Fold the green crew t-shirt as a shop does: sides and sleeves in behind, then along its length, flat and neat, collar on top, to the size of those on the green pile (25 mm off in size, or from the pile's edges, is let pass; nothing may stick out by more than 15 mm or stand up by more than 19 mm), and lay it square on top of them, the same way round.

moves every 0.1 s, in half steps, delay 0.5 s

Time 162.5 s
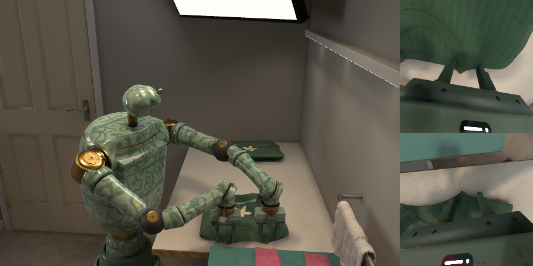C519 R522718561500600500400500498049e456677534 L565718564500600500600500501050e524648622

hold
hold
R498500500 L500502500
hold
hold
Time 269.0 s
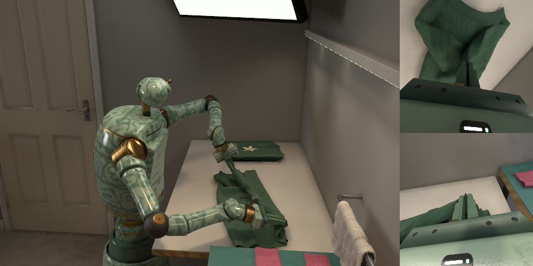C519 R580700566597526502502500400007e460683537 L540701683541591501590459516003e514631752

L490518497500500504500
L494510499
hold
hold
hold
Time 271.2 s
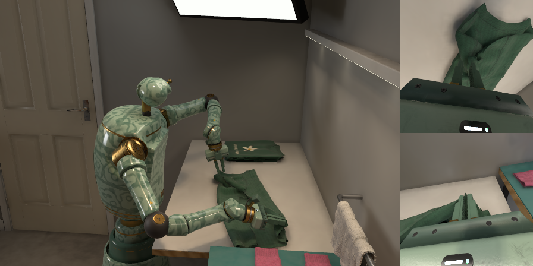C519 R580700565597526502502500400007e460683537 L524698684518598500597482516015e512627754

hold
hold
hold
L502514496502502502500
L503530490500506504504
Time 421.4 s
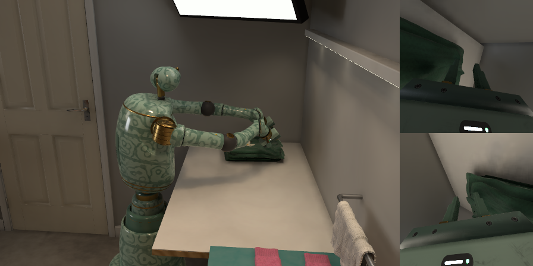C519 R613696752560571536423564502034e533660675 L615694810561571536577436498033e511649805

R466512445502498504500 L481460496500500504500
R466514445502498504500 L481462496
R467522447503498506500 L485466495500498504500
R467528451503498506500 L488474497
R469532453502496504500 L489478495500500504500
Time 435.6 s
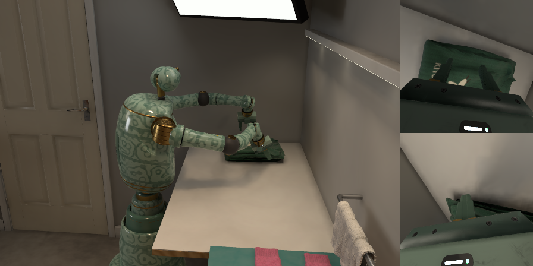C519 R599709742549585520413550502000e534660669 L572689810504592539600497497062e505640820

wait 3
R498500500498502500500 L514504501499500492489
R500500502496502500500 L530508503499500486474
R500498502494502499500 L543514508500500480500
R498498500494504499500 L551518509499500474484
R498498500494504501500 L555520509499502472500
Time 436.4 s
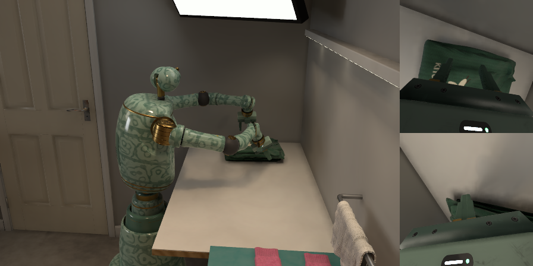C519 R599709741549585520413550502000e534660669 L572689810504592539600497497062e505640820

R500498502494504501500 L555522509499502472487
R500500504 L551530507499500470500
R498500504496502500500 L543540506499500472495e494522505
R499498508496502500500 L528548503500502480500
R499496510 L518552500499502488500
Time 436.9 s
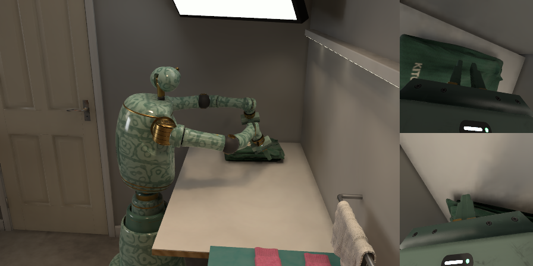C519 R599710742550585515413550502000e534660671 L582692812518590539598481498019e506644819

R499498510498502498500 L510546499
R499500508 L504534498
L500518498
hold
hold
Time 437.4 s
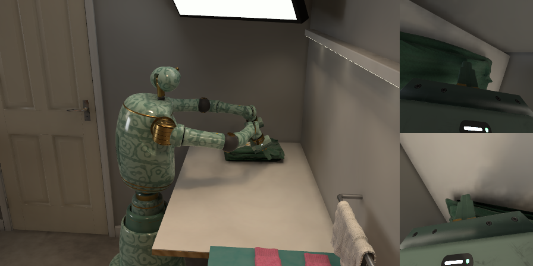C519 R599709743550586510413550502000e533659676 L594704814538585538592460498000e506652818

hold
hold
R498498504
R499498510
R499498514
R500498516
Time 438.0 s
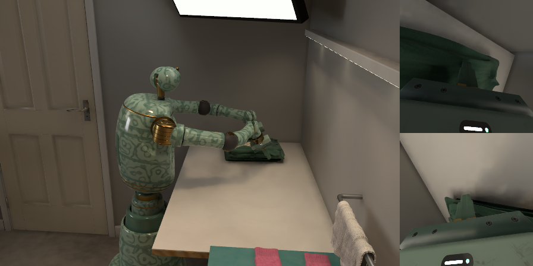C519 R599710745550586509414550502000e533659678 L594709814538584538591460498000e506654817

R500498518
R500498520
R500498518
R500498518
R500500518500500500500
R498500520
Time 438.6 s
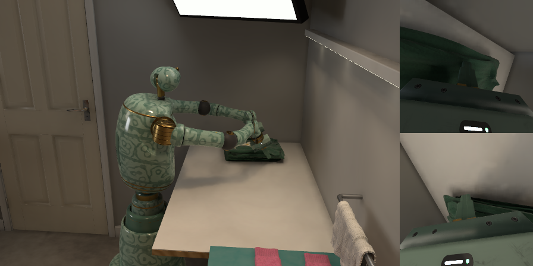C519 R599710748550586510414550502000e532658682 L594709814538584538591460498000e506654817

R500498516
R499498510
hold
R498498502
hold
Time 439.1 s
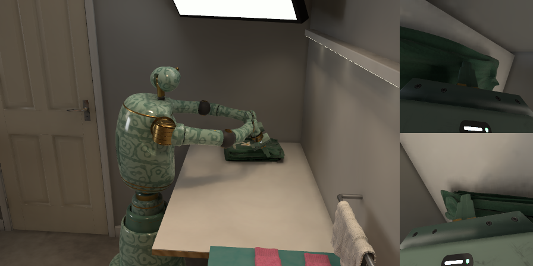C519 R599710753550586509413550502000e531658688 L594709814538584538591460498000e506654817

hold
R500500500
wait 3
R499498492
R498498482
R497498474502498500500
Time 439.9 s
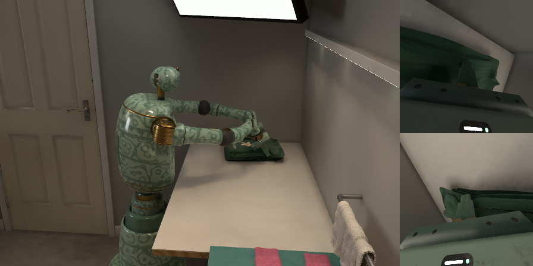C519 R599710755550586509413550502000e530658690 L594709814538584538591460498000e506654817

R499498468
R499498466504498500500
R499498468
R501496468504498498500
R505494469505496493500e507498451
R509492469507496491500
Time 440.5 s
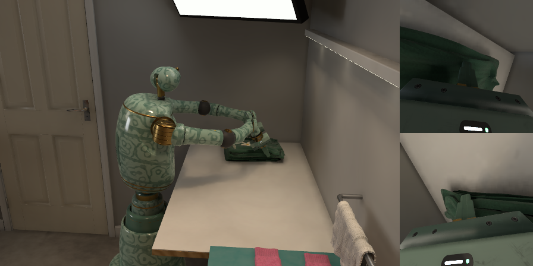C519 R599709751550586510414550502000e532659683 L594709814538584538591460498000e506654817

R511490469507496489500
R511492471507494489500
R509494471507494489500
R508494475505496491500
R506494483503498494500
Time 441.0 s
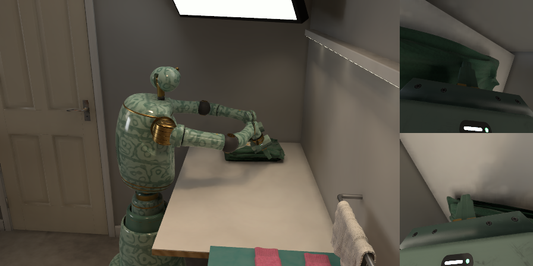C519 R600709742553584515415553502000e534659670 L594709814538584538591460498000e506654817

R503496492502498496500
hold
hold
hold
L498484500
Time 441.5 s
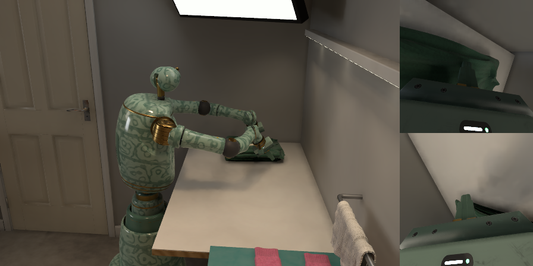C519 R602707735559578522420560502000e534661660 L594709814538584538591460498000e506654817

L496468502
L494454503500500502500
L490448501501500506500
L482444500501500508500
L476446500499500512500
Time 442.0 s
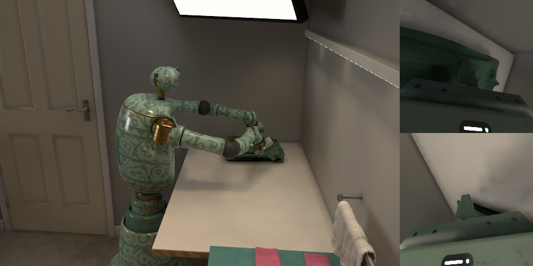C519 R603707734560577523421561502000e534661659 L594709814538584538592460498000e506654817

L474446499499500512500
L474448499499500512500
L478456498499500510500
L484468500499500508500
L490484499
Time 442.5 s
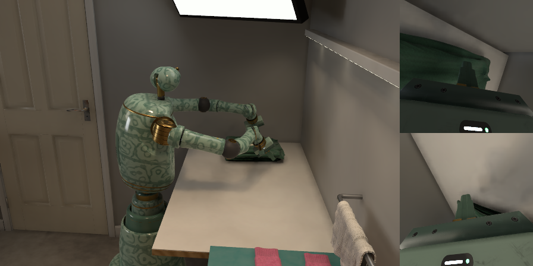C519 R603707734560577523421561502000e534661659 L591696814535586538593464497000e505647819

hold
L498498500
L500498500
L500500500500500502511
L495506507505498506500
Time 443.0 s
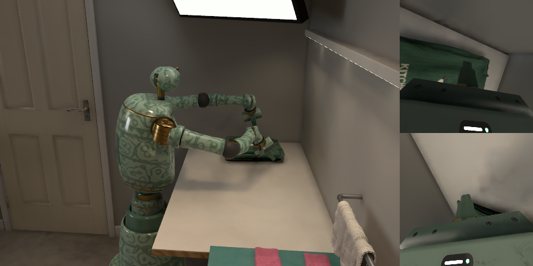C519 R603707734560577523421561502000e534661659 L586685814527589537596472497000e505642821

L490514517511496509521
L486520525516496515500
L485526530518496518514
L485530530520498518500
L485534528520498518510
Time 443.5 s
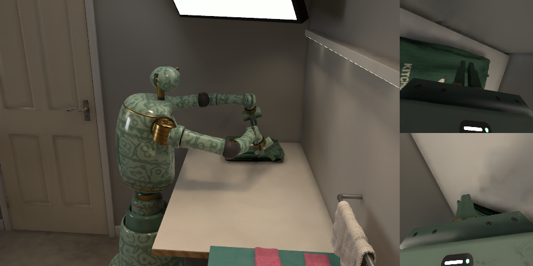C519 R603707734560577523421561502000e534661659 L586685814525589538597474497011e505642820

L486538523518498516500
L488542521516498515504
L490546517511500513500
L493544511509500509500
L495538507
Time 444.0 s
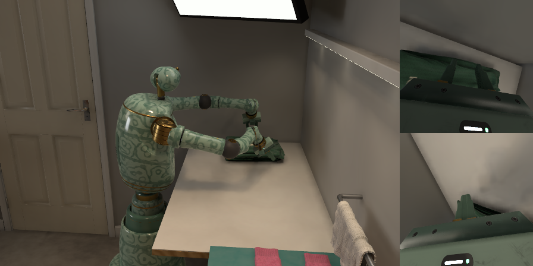C519 R603707734560577523421561502000e534661659 L582693821510585552599490497053e508645814

L498528502
hold
L500502500
hold
hold
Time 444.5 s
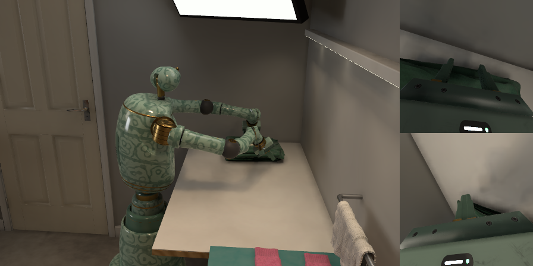C519 R603707734560577523421561502000e534661659 L580704825501580560600500497057e509651809

L498502496496500500500
L497504494494500501500
L499504490492500501500
L499504488490500499500
L498504484490500499500
L498502484490500501500e498492502
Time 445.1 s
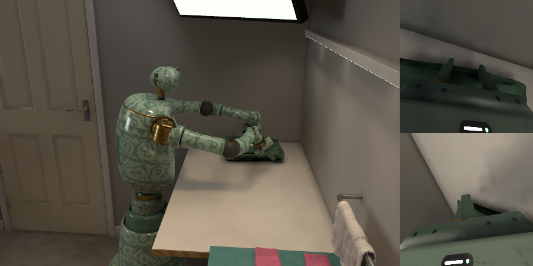C519 R603707734560577523421561502000e534661659 L580707825501580560600500497057e509653808

L498500484490500501500
L499498486490500501500
L498498484490500499500
L498498484490500499500
L499500486492500501500
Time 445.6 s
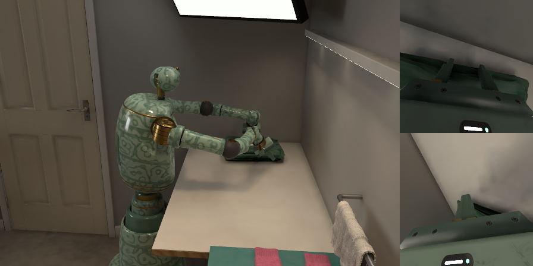C519 R603707734560577523421561502000e534661659 L580708822501585553600500497057e509653808

L497500490494500501500
hold
hold
L500498500
hold
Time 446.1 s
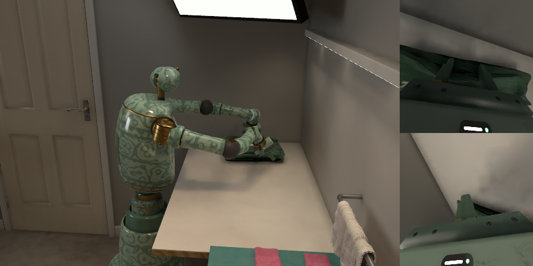C519 R603707734560577523421561502000e534661659 L580708818501589545600500497057e509652809

hold
hold
hold
hold
hold
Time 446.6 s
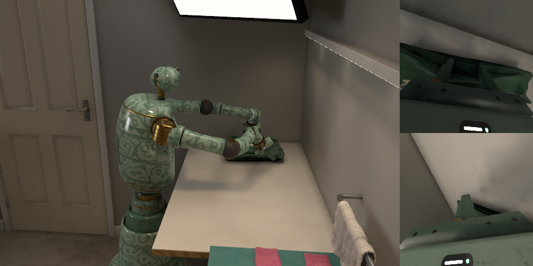C519 R603707734560577523421561502000e534661659 L580708818501590544600500497057e509652809

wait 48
L498492496498500500500
L497482492
L499472488498500500500
L499468488498500498500
L499466488496500496500
L499464492496500496500
L499464494497500494500
L501464494497500492500
L504464496497500488500
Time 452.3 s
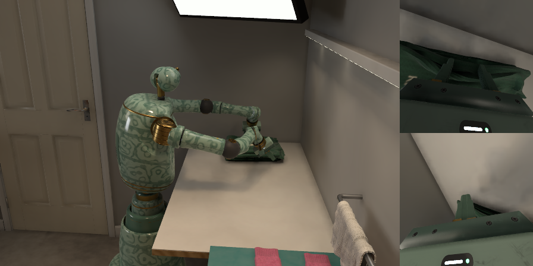C519 R603707734560577523421561502000e534661659 L580703816502590543600499497057e509649810

L506466497497500488500
L506466497497500488500
L506466497495500488500
L506470497497500490500
L504478498497500492500
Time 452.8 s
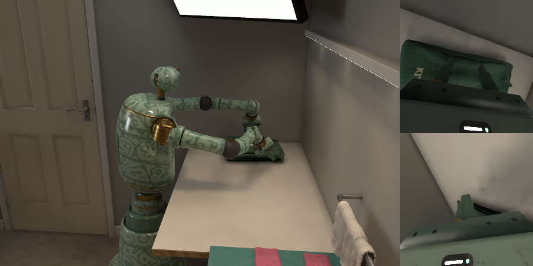C519 R603707734560577523421561502000e534661659 L581694814508591540600493497057e508645815

hold
hold
hold
R504500504500502498500
R511502505
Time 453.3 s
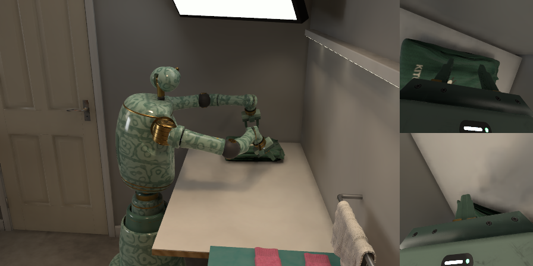C519 R603707734560577523421561502000e534661659 L582687813517591537599483498057e506642818

R515504509500500496500
R517502510500500496500
R517504510498502496500
R519504512498502496500
R519504512500500496500
R519504510500500496500
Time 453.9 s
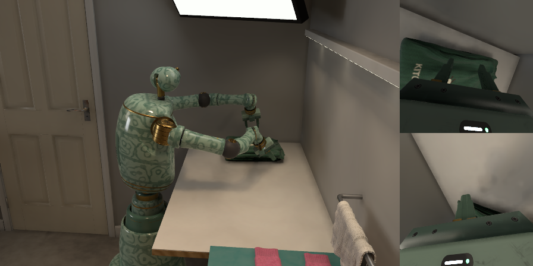C519 R604707735561576522422562502000e534661661 L582686813517591537598483497057e506642819

R519504510498502496500
R517502512497502494500
R514500515
R508500517498502498500
R504498522
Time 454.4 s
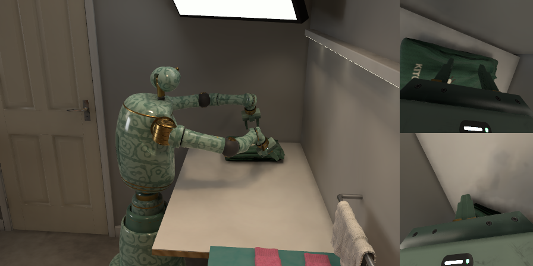C519 R610709738564574521424565502000e534662668 L582686813517591537598483497057e506642819

R500496524496504498500
R500496524
R498496524498502500500
R498496522498502500500
R496494522496502500500
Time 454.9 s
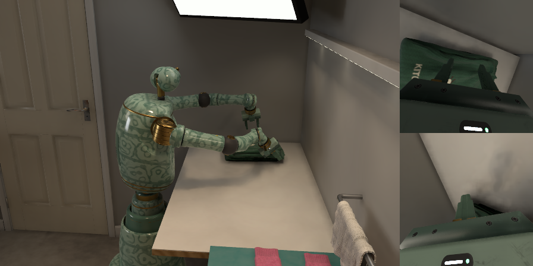C519 R614710742566573518425567502000e533661677 L582686813517591537598483497057e506642819

R496496524496502500500
R496496524498502500500
R498498518
R497498512500502498500
R499498506
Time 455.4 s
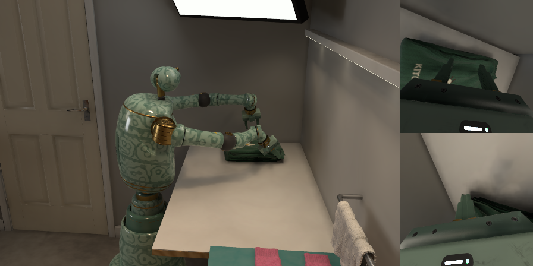C519 R614709748566573515426567502000e531660686 L582686813517591537598483497057e506642819

hold
hold
hold
hold
R498498500
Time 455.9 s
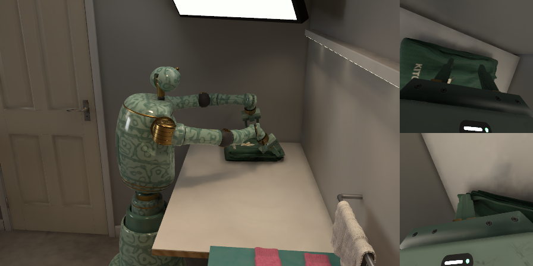C519 R613709753567574512426567502000e529659693 L582686813517591537598483497057e506642819

R498496500
R498490502
R498484504
R496478504
R496474504
R496472500500500502500
R496472498
R496472498
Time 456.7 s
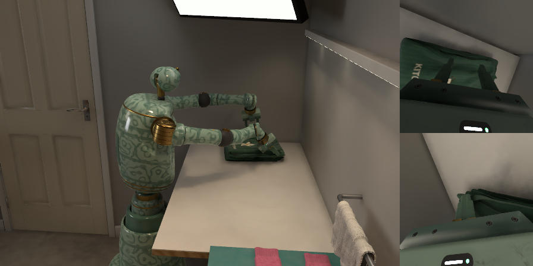C519 R613708754567573512426567502000e529659693 L582686813517591537598483497057e506642819

R496472498500500502500
R496478498
R496484498
hold
hold
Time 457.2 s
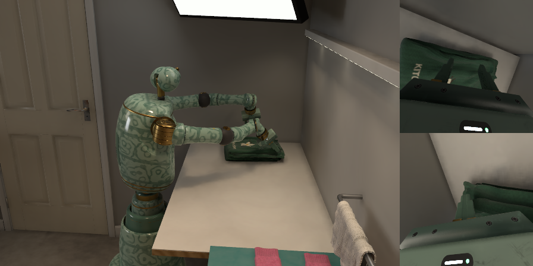C519 R612701754566574512425566502000e530656692 L582686813517591537598483497057e506642819

hold
hold
R496496500498500502510
R482490500499500506508e503488494
R464484500499502512515
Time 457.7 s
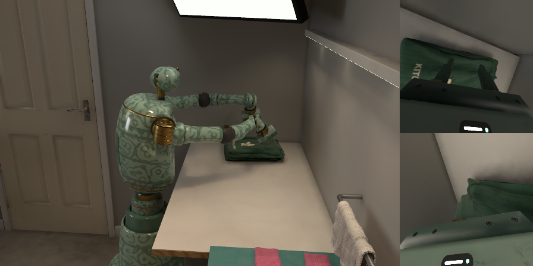C519 R612697754565575513425566502000e531654691 L582686813517591537598483497057e506642819

R447478495498502520500
R435476496499502526511
R431472497499502528500
R430472499499502530509
R428476499497500530500
R424482501497500528507
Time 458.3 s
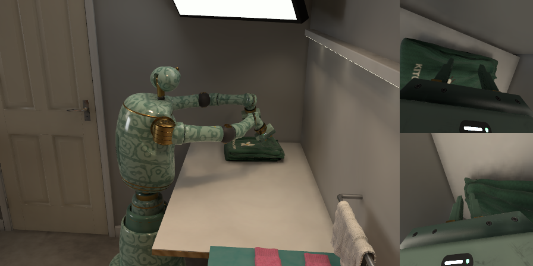C519 R605694754559580511419559502016e532652688 L582686813517591537598483497057e506642819

R420490506497502528500e502486498
R418498508499502528507
R418502508499500528500
R416502508497500530507
R417502510497500528500
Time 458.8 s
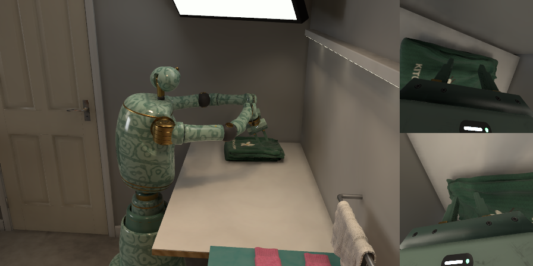C519 R587688754537592510407537502042e533649686 L582686813517591537598483497057e506642819

R419502510499500528504
R432502507498500524500
R450500505498502518500
R472500503
R488500501
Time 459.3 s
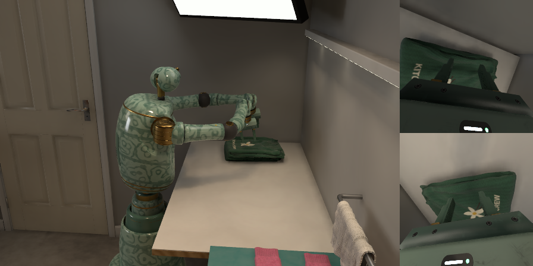C519 R566688756513599508401513502056e533647685 L582686813517591537598483497057e506642819

hold
hold
R498500500 L485498493499500506495
R498502500502500500500 L471500489495500511486
R496502500 L458500482491500515500
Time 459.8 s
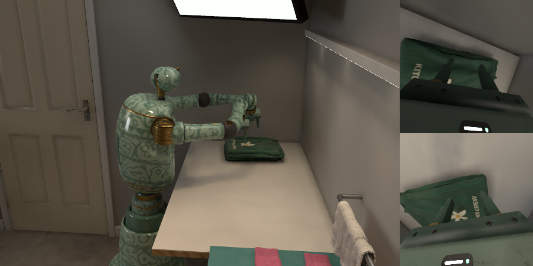C519 R555689757501600507400500503060e533647686 L582686813517591537598483497057e506642819

R496504498502500500500 L450502479490500521491
R494504499502498500500 L446504477488500523500
R496504498504498500500 L443504475488500523491
R496504500 L443502475488500523500
R496504500502500500500 L443504475488498523492
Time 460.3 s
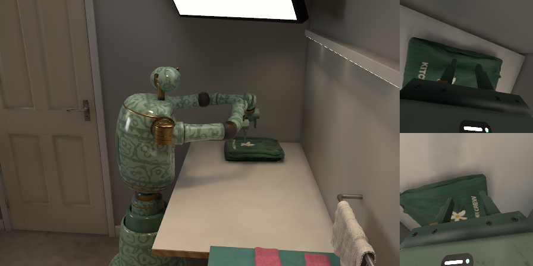C519 R555689757500600507400500503060e533647686 L578687812513593535599488498043e506642819

R496508500502500500500 L445510475488498523500
R496514500504500500500 L447516475486498523493
R498518500 L449520475486496523500
R500520500504500502500 L451522475486494523496
R498520500 L451524475484496522500
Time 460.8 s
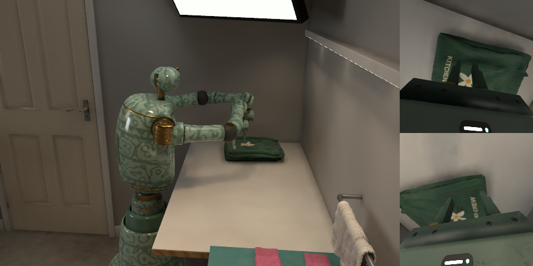C519 R554691757500600510400500502060e533649684 L563688805492597524600509498017e503639823

R498522498502500500500 L453528474484496522495
R498528500 L462534480488496517500
R498536500502500500500 L475540486493498513500
R500544498 L487550493
R500548498 L496554496498500502500
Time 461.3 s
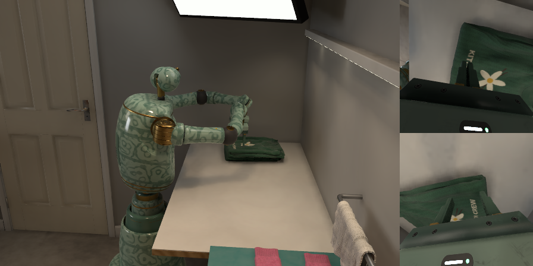C519 R553695758500599513400499502060e533653683 L551692799474596513596527498003e502639825

R500540500 L498544500
R498530500 L498532500
R498514500 L500516500
R498506498
L500500500
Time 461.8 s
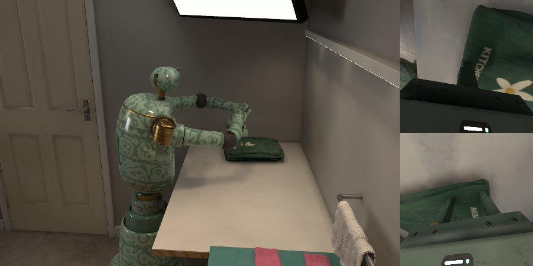C519 R553705757500599514400500502060e533659681 L544704795463593505593538497000e502645826

hold
hold
hold
R500486500502500500500 L498486502502500500500
R500472502506500499500 L498472504
